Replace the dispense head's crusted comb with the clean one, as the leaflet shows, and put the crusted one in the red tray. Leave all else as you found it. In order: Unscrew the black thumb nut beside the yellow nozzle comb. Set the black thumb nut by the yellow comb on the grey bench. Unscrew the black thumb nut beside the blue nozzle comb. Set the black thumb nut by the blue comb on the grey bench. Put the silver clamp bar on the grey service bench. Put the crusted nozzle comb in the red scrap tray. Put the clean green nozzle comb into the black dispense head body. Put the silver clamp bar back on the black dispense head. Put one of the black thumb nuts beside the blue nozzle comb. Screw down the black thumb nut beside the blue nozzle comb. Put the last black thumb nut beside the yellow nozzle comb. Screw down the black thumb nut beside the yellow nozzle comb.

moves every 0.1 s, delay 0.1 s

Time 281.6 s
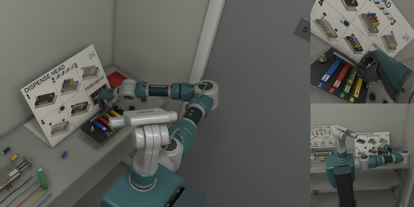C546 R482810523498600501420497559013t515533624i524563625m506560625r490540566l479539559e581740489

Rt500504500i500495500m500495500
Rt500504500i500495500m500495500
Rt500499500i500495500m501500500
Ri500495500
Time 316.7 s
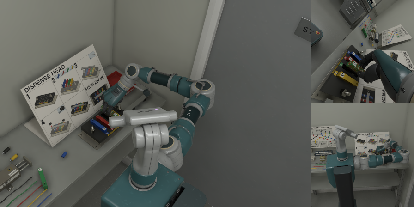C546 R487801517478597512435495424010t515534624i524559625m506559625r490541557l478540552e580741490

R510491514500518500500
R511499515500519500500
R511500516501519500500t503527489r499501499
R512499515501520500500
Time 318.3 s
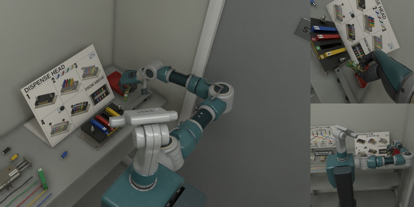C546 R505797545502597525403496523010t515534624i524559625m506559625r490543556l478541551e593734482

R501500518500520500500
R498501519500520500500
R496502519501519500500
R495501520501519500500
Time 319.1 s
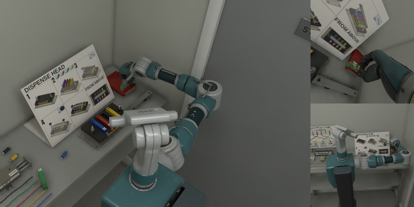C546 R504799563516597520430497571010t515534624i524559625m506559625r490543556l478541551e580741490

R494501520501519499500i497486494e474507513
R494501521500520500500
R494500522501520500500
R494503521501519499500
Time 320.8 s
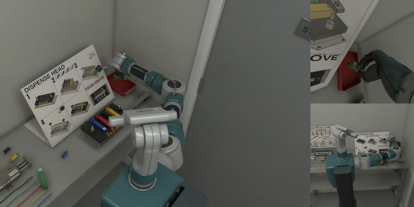C546 R496811583526596509478496597010t515534624i524559625m506559625r490543556l478541551e551751498

R504526496501502499500
R503522497
R501516498501501500500
R501511498
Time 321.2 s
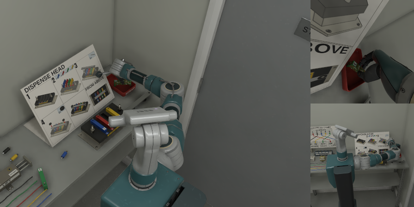C546 R497821582527596510480496598010t515534624i524559625m506559625r490543556l478541551e550755498

R500505498501500500500
hold
hold
hold
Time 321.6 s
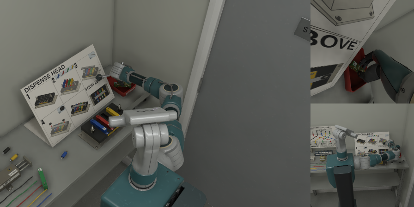C546 R497823582527596511480495598011t515533624i524559625m506559625r490543556l478541551e549755498

hold
Rt502514495i499493497m500493497
Rt500501500i500499500m500499500
Rt500499500i500501500m500501500
Rt500499500i500502500m500502500
Rt500499500i500502500m500502500
Rt500498500i500503500m500503500
Rt500491500i500508500m500508500r500500503l500500502
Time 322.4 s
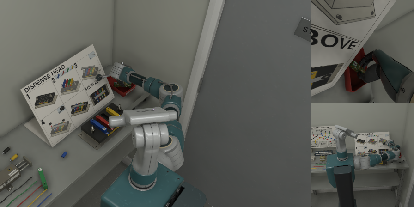C546 R497823582527596511480495598016t514531624i524562625m506563625r490543556l478541551e549755498

Rt501492500r500499504l500499503
Rt501495500r500498507l501498506
hold
Rr500500503l500500503
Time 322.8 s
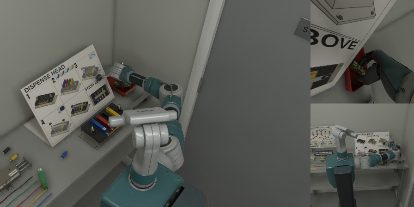C546 R497823582527596511480495598031t515524624i524569625m506570625r490541563l479539557e549755498

Rr500500502l500500502
Rr500500502
hold
Rr500500502l501500501
hold
R501493498
R501482498
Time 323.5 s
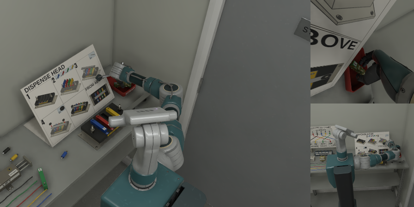C546 R497823582527596511480495598031t515523624i524569625m506570625r490541566l479539559e550755498

R504471494
R509463487
R515461476
R520463466
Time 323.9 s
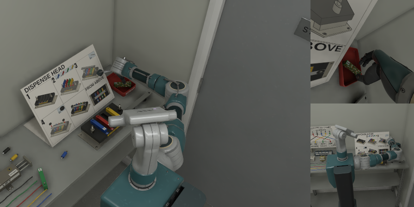C546 R500809578527596511480494598031t515523624i524569625m506570625r490541566l479539559e559750497

R518469456499502500500
R511477448499504500500
R502485443499505499500
R495492442499506499500
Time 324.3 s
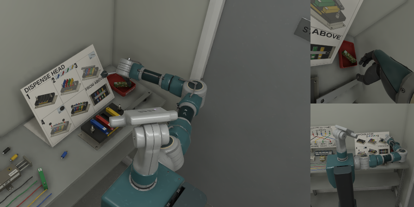C546 R505799558527596510484494599031t515523624i524569625m506570625r490541566l479539559e572744494

R491497442499507500500
R489499441499507500500e499499501
R488500441499508500500e492501503
R485500442499509499500e484505506
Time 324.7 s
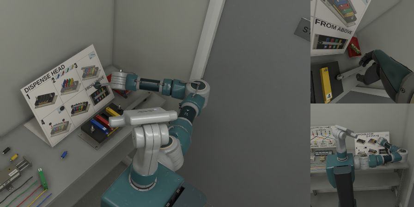C546 R501798535528596507494494600031t515523624i524569625m506570625r490541566l479539559e572744494

R480500443499510499500e474508509
R476500445499512500500
R476500451499512500500
R478501460499510500500e461496508
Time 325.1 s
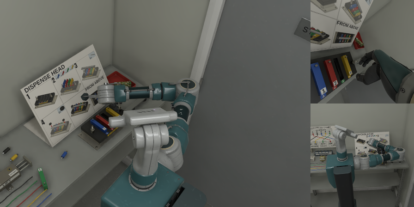C546 R493798513528596503509494599031t515523624i524569625m506570625r490541566l479539559e560748497

R480502468499509499500e463480508
R481500472500509500500e464471507
R477501466499511500500
R470500459499514500500
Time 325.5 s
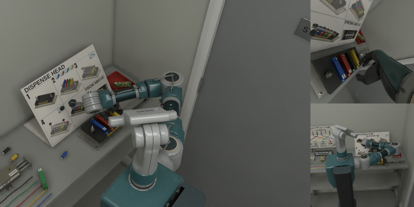C546 R485799501528596499522494597031t515523624i524569625m506570625r490541566l479539559e543739500

R465500454500517499500e434468495
R463499454500517499500e434470489
R464500453500517500500e437476483
R464502453499517500500e439481478
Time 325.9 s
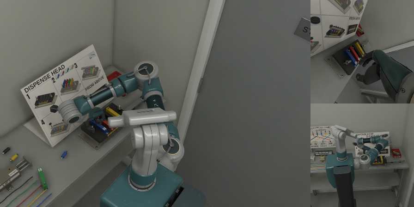C546 R470799482528596493544494589031t515523624i524569625m506570625r490541566l479539559e516728495

R463502455499517500500e441478472
R461502456499517500500e442479466
R460503457500517500500e446482462
R459504458500516501500e453497465
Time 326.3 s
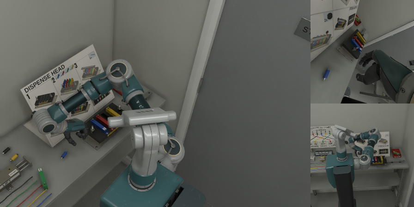C546 R454800464526596487565493576031t515523624i524569625m506570625r490541566l479539559e492719482

R459505460500516501500e459513469
R459506461499516500500
R459506462499516500500
R458507461500516501500
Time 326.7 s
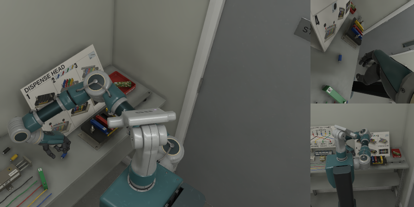C546 R437802448522596481580493559031t515523624i524569625m506570625r490541566l479539559e476726468

R464513466500514501500
R472522473500511500500
R483524484500506501500e486531481
R493520492500503501500e494526491
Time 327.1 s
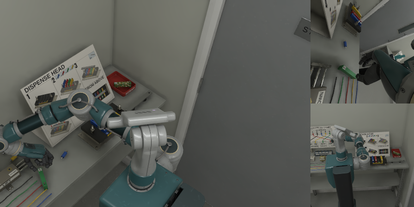C546 R425809437519596478589493546031t515523624i524569625m506570625r490541566l479539559e468734458

R499512498e499516498
Re500507499
hold
hold
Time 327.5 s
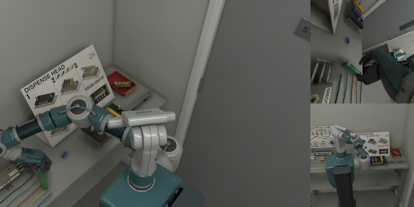C546 R424813437518596478589494545031t515523624i524569625m506570625r490541566l479539559e466741456

hold
hold
R505505500e501498501
R509512501501501500500e501499502
R508519501e502505501
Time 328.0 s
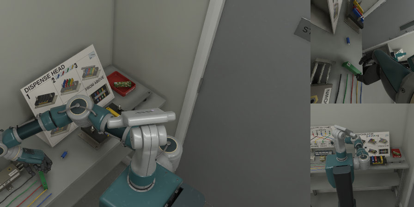C546 R425815437518596478589494544031t515523624i524569625m506570625r490541566l479539559e467740457

R504521500e500514498
R501519499e499516496
R500512499
R501506499
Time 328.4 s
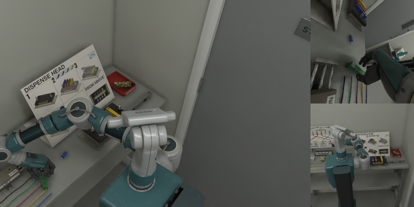C546 R426823437518596478590493544031t515523624i524569625m506570625r490541566l479539559e467745456

R501502498
hold
hold
Rt500505500i500496500m500495500
hold
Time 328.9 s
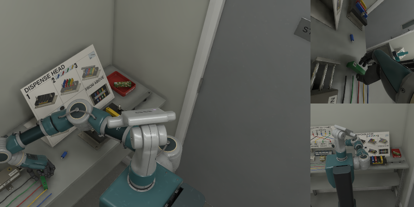C546 R426823437518596478590493544029t515525624i524568625m506569625r490541566l479539559e467745456

Rt500505500i500496500m500495500
Rt500505500i500496500m500495500
Ri500496500m500495500
Rt500504500i500495500m500495500
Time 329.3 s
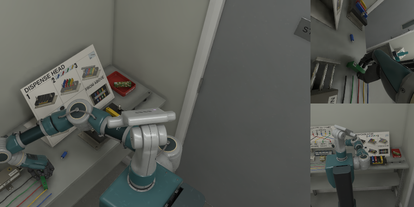C546 R426823437518596478590493544016t515531625i524563625m506562625r490541566l479539559e467745456

Rt500505500i500495500m500495500
Rt499500500i500495500m500500499
Rt500502499i499499500m500499499
Rt501513496i498496498m500494497r500500498l500500499
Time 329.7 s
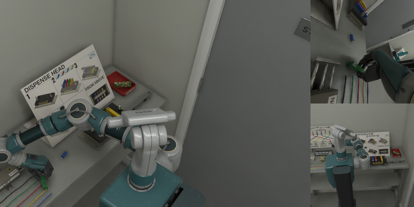C546 R426823437518596478590493544014t515531625i524559626m506560625r490541566l479539559e467745456

Rt503524491i498492496m499489495r500500497l500500497
Rt503529488i498487495m499486494
Rr500500497l501500497
Rr500500497
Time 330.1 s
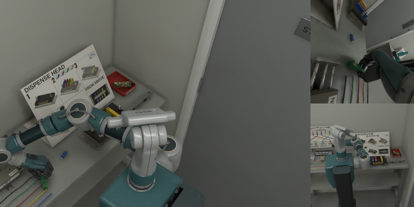C546 R426823437518596478590493544010t516534624i524559625m507559625r490541563l479539556e467745456

Rl501501498
Rr500500497l500501498
hold
Rr500501497l500500498
hold
Rr500501498l500501498
R501494499
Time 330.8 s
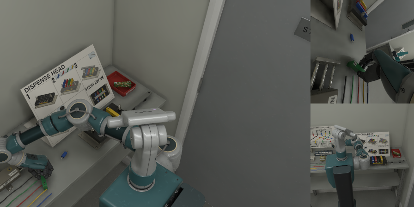C546 R426823437518596478590493544010t516534624i524559625m507559625r490541558l479540552e467745456

R501485499
R502477501500496501500r500501499
R505475504500490500500e501475504
R508478506500485500500e502471503
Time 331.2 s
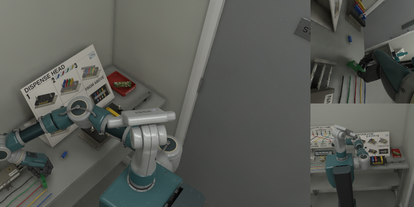C546 R426817438518596479588494547010t516534624i524559625m507559625r490542557l478541551e468739458

R509482507500482500500
R509485508500480500500
R509485509501480500500
R509486508501481500500
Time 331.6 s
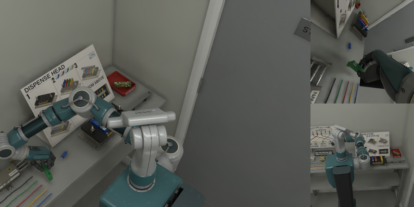C546 R430810442523596484573494568010t516534624i524559625m507559625r490542556l478541551e470730461

R509487507500482500500
R507489506500486499500
R505493503500490499500
R503496501501495500500
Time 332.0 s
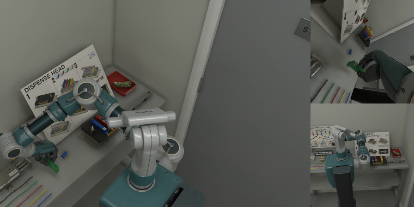C546 R433805445526596490555494583010t516534624i524559625m507559625r490542556l478541551e472725464

hold
R501499499
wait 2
R500499499500499500500
hold
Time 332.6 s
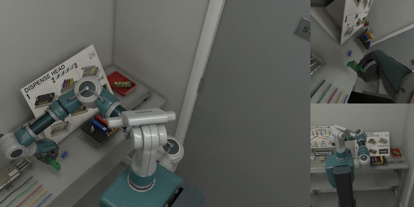C546 R434805445526596491553494585010t516534624i524559625m507559625r490542556l478541551e473724464

R501499498500500500500
R501500498
hold
hold
R503498501500496500500
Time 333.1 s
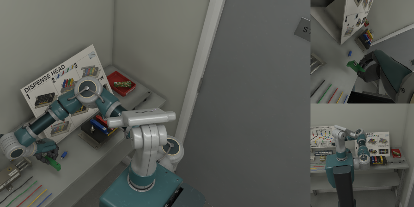C546 R434805445526596491553494585010t516534624i524559625m507559625r490542556l478541551e473724464

R506497505500491500500e504491503
R510496509501486500500
R512495510501482500500
R513495511501480499500
